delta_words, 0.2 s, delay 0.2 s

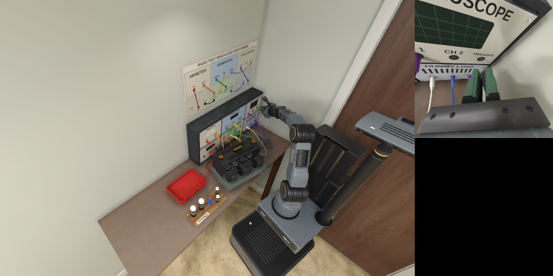R 411 841 1213, -34 45 82, 65 -52 56, 10. Base. Camera 1039, 1 68 73, 100 -1 0

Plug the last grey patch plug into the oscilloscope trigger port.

R left 6 down 4 away 6 ccw 3 tipright 1 close 10 B500500500
